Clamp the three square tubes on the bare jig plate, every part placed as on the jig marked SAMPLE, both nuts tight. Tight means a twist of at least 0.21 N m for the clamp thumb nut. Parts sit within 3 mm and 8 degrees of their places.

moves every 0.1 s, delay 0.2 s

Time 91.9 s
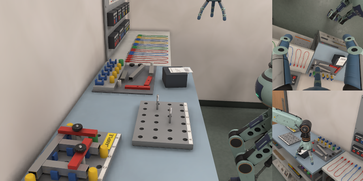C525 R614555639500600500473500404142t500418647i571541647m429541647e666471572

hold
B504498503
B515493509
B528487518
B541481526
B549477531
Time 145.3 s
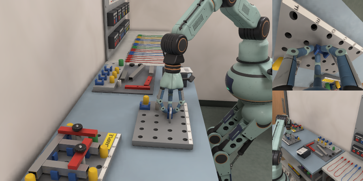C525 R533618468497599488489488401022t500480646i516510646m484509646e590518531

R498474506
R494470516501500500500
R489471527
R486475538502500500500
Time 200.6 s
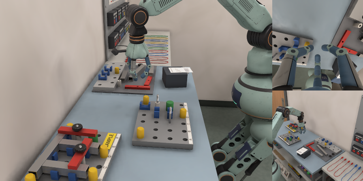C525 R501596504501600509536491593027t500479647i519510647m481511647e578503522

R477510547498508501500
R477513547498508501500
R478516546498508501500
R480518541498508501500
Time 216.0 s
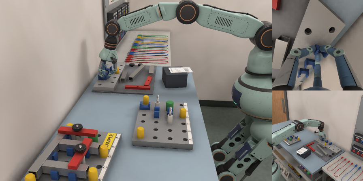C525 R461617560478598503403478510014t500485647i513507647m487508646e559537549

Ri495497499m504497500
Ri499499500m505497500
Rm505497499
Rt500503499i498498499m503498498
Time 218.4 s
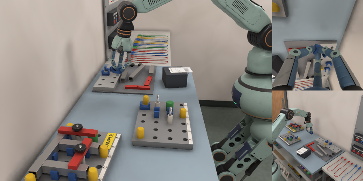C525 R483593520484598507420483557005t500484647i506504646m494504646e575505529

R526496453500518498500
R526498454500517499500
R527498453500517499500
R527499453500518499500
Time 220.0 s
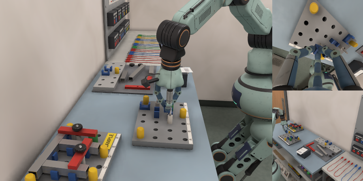C525 R528601441500598518505482598005t500484647i506504646m493504646e587513489

R500515498
R500508500
R500504501499500500500
hold
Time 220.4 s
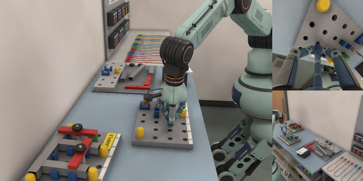C525 R530611437501598518510482598006t500484647i506505646m493504646e586519485

hold
R500500500
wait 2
R500502500
R500503499499500501500
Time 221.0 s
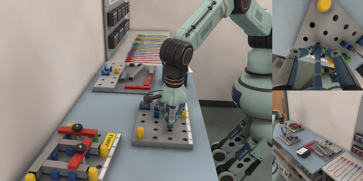C525 R530612437501599517510483598006t500484647i506505646m493505646e586519485

R500504499
R500505500499499500500
R500506500
R500506500
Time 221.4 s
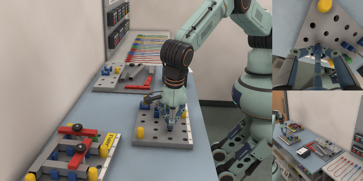C525 R530613437500599516511484598006t500484647i506505646m493505646e586518485

R500507500
R500507500
R500506500
R500504500
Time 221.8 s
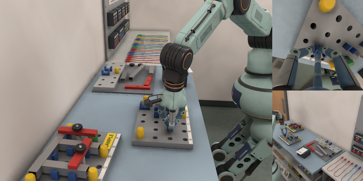C525 R530616437500599516510484598006t500484647i506505646m493505646e585520485

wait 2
R500501500t500504498i497497498m503498498
Rt500501500i499499500m501499500
Rt500499500i501501500m499501500
Rt500497500i503502500m497502500
Rt500495500i505503500m495503500
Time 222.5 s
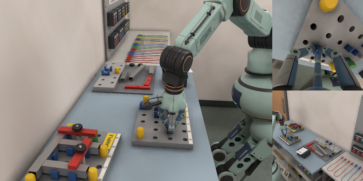C525 R530618437500599516510484598006t500483647i507505646m493505646e585520485

Rt500494499i510505500m490505500
Rt500499500i511505501m489505501
Rt500502500m494503501
R500499500i502501501m498500501
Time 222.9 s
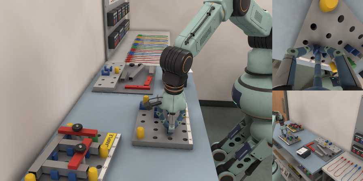C525 R530618437500599516510484598020t500478647i513509646m486509646e585521485

R500496500i499499500
R500491500m501499500
R500484500m501500500
R499478501
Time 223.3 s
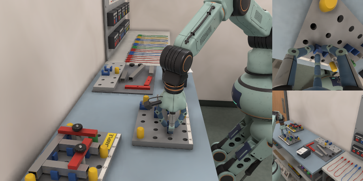C525 R530617437500599516510484598024t500480647i517510647m482510647e585520485

R497472509
R493468519
R488469532499499500500
R484475542
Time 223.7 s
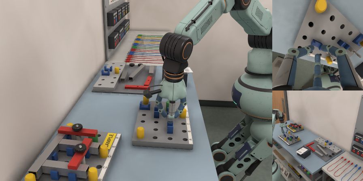C525 R529606440500599515510485598023t500480647i517510646m483510647e586516487

R482482547499499501500
R480485550499498501500
R481488550499498500500
R481491550499498500500
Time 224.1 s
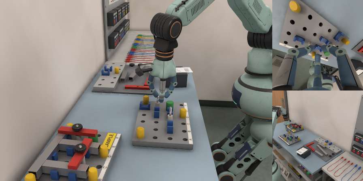C525 R522596458499599513508487599023t500480647i517510646m483510647e587505499

R480493551499498501500
R480494551499499501500
R480495552499499501500
R480497552499498501500
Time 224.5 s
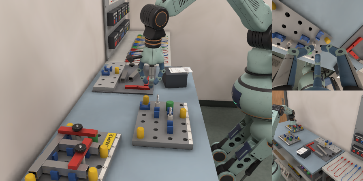C525 R514593480497599511505489599023t500480647i517510646m483510647e586498511

R480498551499498501500
R480499552499498501500
R480500551499498501500
R480501551499499501500
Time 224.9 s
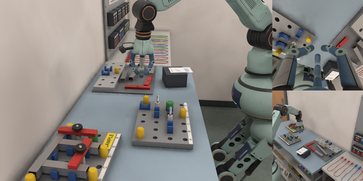C525 R505591502496600509503491600023t500480647i517510646m483510647e584496522

R481502550499499501500
R481503551499498501500
R480503551499498501500
R480504552499498501500
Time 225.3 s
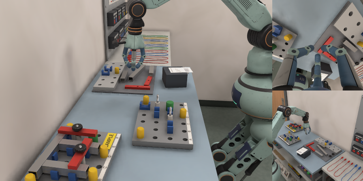C525 R497592525495600507501493600023t500480647i517510646m483510647e581498531

R481506551499498501500
R481507550499499501500
R480508551499499501500
R480510551499498501500
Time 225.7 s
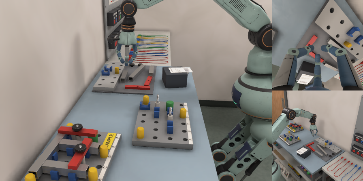C525 R489594547494600504498495600023t500480647i517510646m483510647e576503541

R481512549499498502500
R482515548
R484517543499499501500
R487518534499498501500
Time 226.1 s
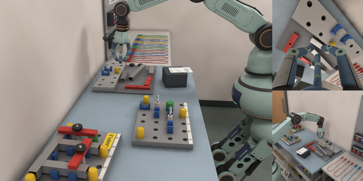C525 R480598569493600502495497600023t500480647i517510646m483510647e569514552

R490517525
R493516515
R497513507
R499508502
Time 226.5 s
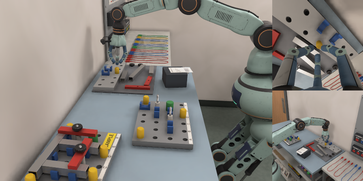C525 R475606583492600501494499600023t500480647i517510646m483510647e564528560

R500504500
R500502500
hold
hold
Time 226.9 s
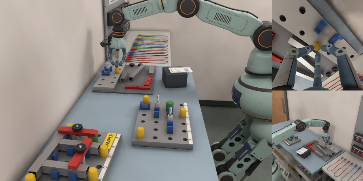C525 R475609584492600501494498600023t500480647i517510646m483510647e563531561

hold
R500503500t500494500i506503500m494503500
R500506500499500500500
R500510500
R500511501
R500511501
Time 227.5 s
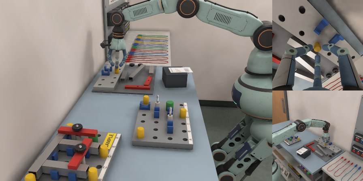C525 R475611584492600500494499600033t500475647i521512646m479512647e562532561

R500510500
R500507500
R500504500
hold
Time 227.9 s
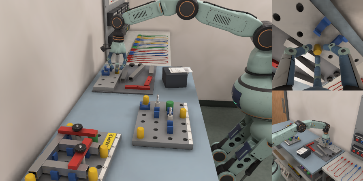C525 R475616584492600500494499600036t500474647i523513647m477513647e562534562

hold
hold
Rt500506500i496498500m505498500
hold
Rt500506500i496498500m505497500
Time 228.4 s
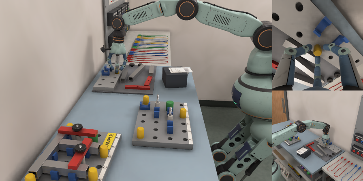C525 R475616584492600500494499600036t500475647i523513647m477513647e562534562

Rt500506500i496498500m505497500
Rt500506500i496498500m505497500
Rt500501500i496498500m502498500
Rt500504498i497498499m504497498
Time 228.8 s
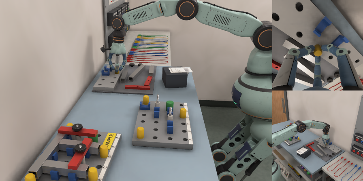C525 R475616584492600500494499600023t500482647i518510647m483510647e562534562

Rt500510495i490494495m512493494
Rt500515493i484491491m518490490
Rt500512495i487492493m515491492
R500499500
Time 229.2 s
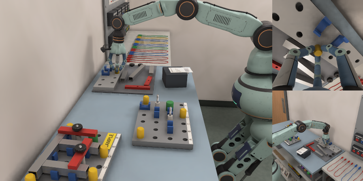C525 R475616584492600500494499600020t500483647i516509647m484509647e562534562

R500496500t500511495
R500493500
R500489500
R500485499
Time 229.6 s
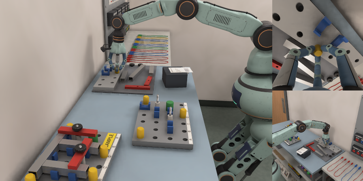C525 R475616584492600500494499600019t500484647i516509646m485509647e562534562

R501480497t500512494i486492492m515491491
R505477491t500513493i484491491m517490490
R509474482500499500500t500512494i486492492m515491491
R514473471500498500500t500511495i487493493m514491492
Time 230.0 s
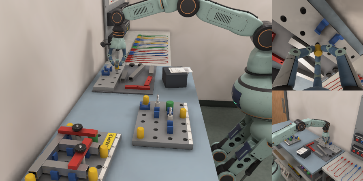C525 R475608583491600500494499600019t500484647i516509646m485509647e563531561

R518474462500497500500t500512494i485492492m515490491
R521476456500497500500t500512495i486492493m515490492
R522480455500497499500t500513494i484491491m517489490
R522483454500496499500t500515493i483490490m518488489
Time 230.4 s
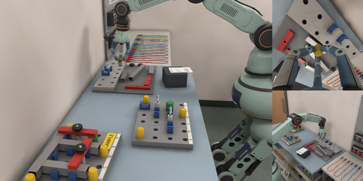C525 R481597569491600500490499600019t500484646i516509646m485509647e569515555

R522486453500496499500i482490489m519488488
R523487452500497499500t500515492
R523489452499497499500
R523490453499497500500
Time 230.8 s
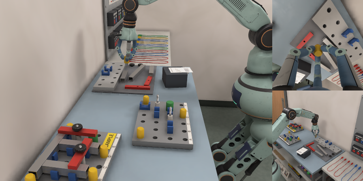C525 R491590549491600500485498599019t500484647i516509646m484509647e578501545

R523491452500497500500
R523492451500496499500t500513494i485491492m517490490
R523494451499496499500t500514493i483490491m519489489
R523495452499497500500t500515493i482490490m520488488
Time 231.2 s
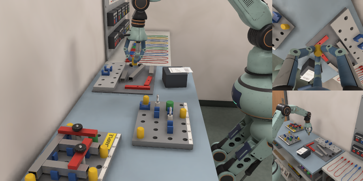C525 R501586528491600500480498598019t500484646i516509646m484509647e586492537

R523496451500497500500
R523497452500497499500t500513494i484491491m518489490
R523499452499496499500t500511495i488493493m514491492
R523500451499496499500
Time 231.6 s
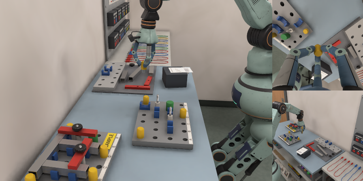C525 R511584506491600500475498597019t500484646i516509646m485509647e593487530

R523500451499497500500i487492493m515491492
R524502451500497500500i487493494m514491492
R523504452500496500500i486492493m515491491
R523506452499496500500i487493494m514491492
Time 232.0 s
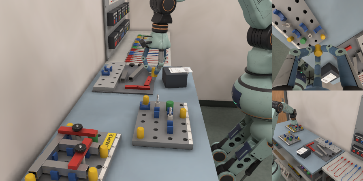C525 R521584485491600499471498596019t500484647i516509646m485509647e597486522

R522508452499497500500i486492493m515491492
R523511452499497499500t500513494i484491492m517489490
R522514453499496499500t500511495i486492493m515490492
R522518455500496500500t500513494i484491492m517489490
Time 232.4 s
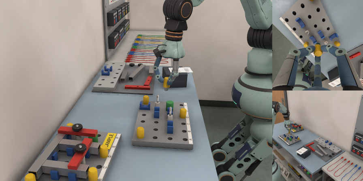C525 R531587464491600498466498594019t500484647i516509646m485509647e599487514

R520523458500497500500t500511495i486492493m515491492
R517528464499498500500i487493494m514491492
R513532473499498500500
R508530484t500512494i485492492m516490491
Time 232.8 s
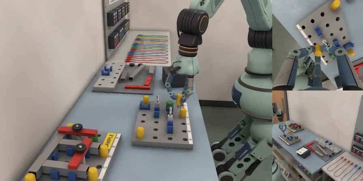C525 R540596445492600498461498592019t500484647i516509646m485509647e598492503

R504525493t500514494i483491491m518489490
R501518498t500515493i482490490m519488488
R500511500t500513494i484491492m517489490
R500507500t500510495i487493493m514491492
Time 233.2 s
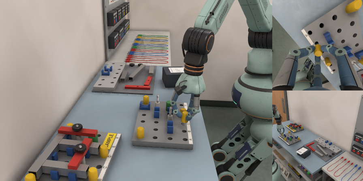C525 R543608438492600498460499591019t500484647i516509646m485509647e596498496

hold
hold
R500500501t500511495
hold
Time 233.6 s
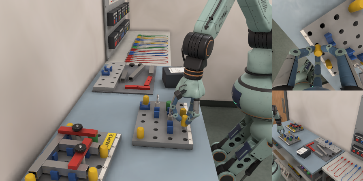C525 R543610438492600497460499591019t500484647i516509646m484509647e595500495

hold
hold
R500502499501500498500
R501505499501500497500
R501506500
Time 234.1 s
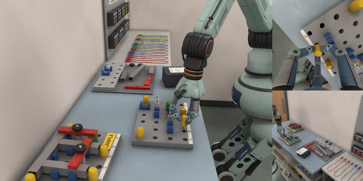C525 R543611438491600497460499591019t500484647i516509646m484509647e595499495

R500506500500500499500
R500506500
R500507500
R500507500
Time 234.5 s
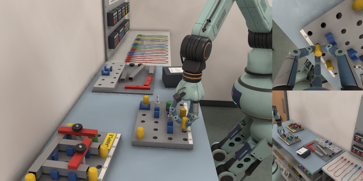C525 R543613438494600498460499591019t500484647i516509646m484509647e594501494

R500507500
R500506500
R500504500
R500502500
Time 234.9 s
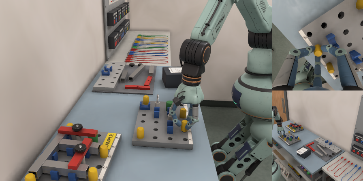C525 R543616438495600498460499591019t500484647i516509646m484509647e593503493

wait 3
Rt500506497i494496497m508496496
Rt500499500i499500500m501500500
Rt500498500i502501500m498501500
Rt500496500i503502500m497502500
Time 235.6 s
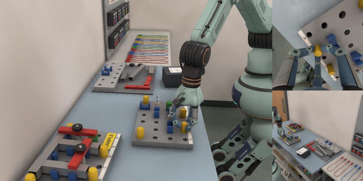C525 R543617438495600498460499591020t500484647i516509646m484509647e592504492

Rt500496500i503502500m497502500
hold
Rt500498500i501500500
hold
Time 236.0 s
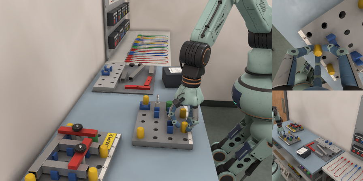C525 R543617438495600498460499591027t500479647i519511646m481511647e592503492

R500498500
R500495500
R500488500
R500480500
R497474505500499500500
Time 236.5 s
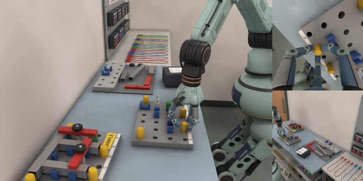C525 R543616438495600498460499591030t500478647i520511646m480512647e593503493

R492470514501497500500
R485470525501494501500
R479474536501492501500
R475480543501491501500
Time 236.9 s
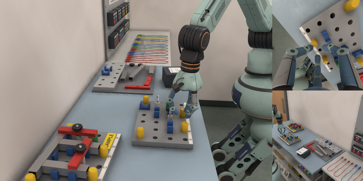C525 R541604442494600499457499590030t500477647i520511646m480512647e595498497

R473484546501490502500
R472488547502490502500
R472490547502490502500
R472493547502490502500
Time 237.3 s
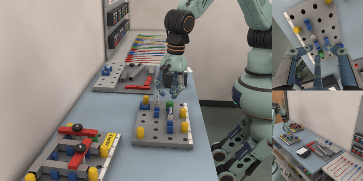C525 R530595461492600499444497583030t500477647i520511646m480512647e595492508

R472495547502490502500
R472496547502490502500
R472497548502489502500
R472498548502489502500
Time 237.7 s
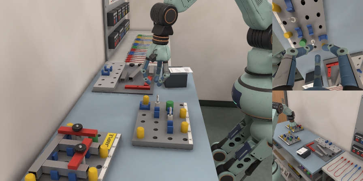C525 R517592482490599499432493573030t500477647i520511646m480512647e593490517

R472499547502490502500
R472500547502490502500
R471501548502490502500
R472502548502490502500
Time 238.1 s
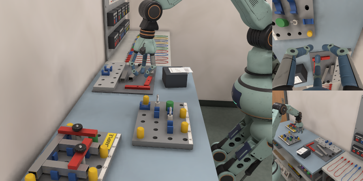C525 R505591503487599500422490561030t500477647i520511646m480512647e589491525

R472503548503490502500
R472504548503489502500
R472505547502490502500
R472506548502490502500
